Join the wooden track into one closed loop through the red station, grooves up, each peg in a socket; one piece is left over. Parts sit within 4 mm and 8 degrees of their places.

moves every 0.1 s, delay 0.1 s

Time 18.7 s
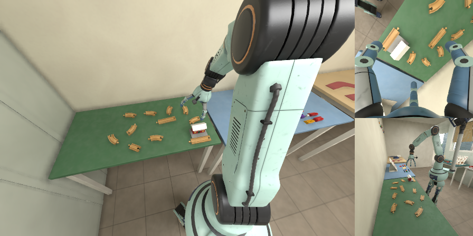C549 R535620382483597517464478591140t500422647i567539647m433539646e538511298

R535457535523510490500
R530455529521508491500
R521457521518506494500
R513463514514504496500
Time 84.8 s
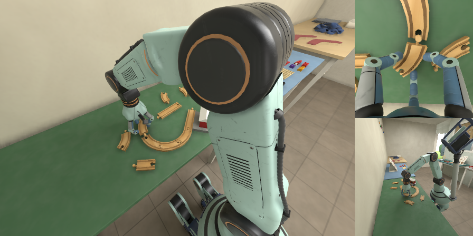C549 R460617340500600500402500482047t500466646i526515646m473515646e520516290

R501503497
R501503497500499500500
R500503499
R500504500
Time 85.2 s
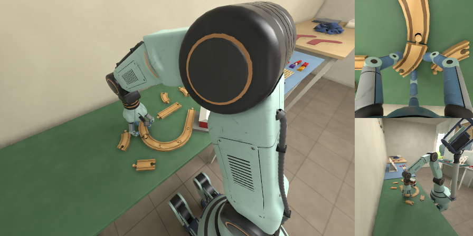C549 R461618339500600500402500481047t500466646i526515646m473515646e520515289

R500505500
R500505499
R500505499
R500505499
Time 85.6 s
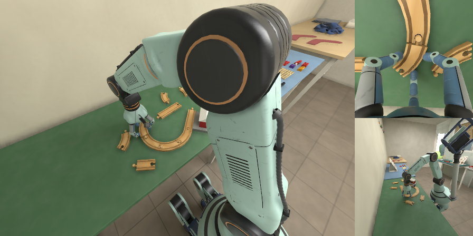C549 R461620339500600500402500481048t500466646i526515646m473515646e519516290

R500503500
R500502500
hold
hold
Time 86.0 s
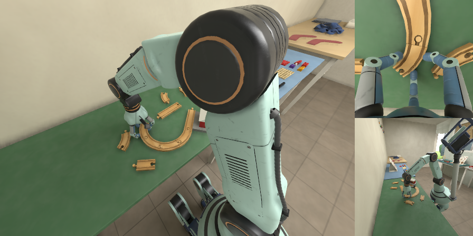C549 R461622339500600500402500481048t500466646i526515646m473515646e519516290

Rm500498500
R500499500t500502500i499498500m500499500
Rt500499500i501500500m499500500
R500499500
R500496500t500498500i503501500m497502500
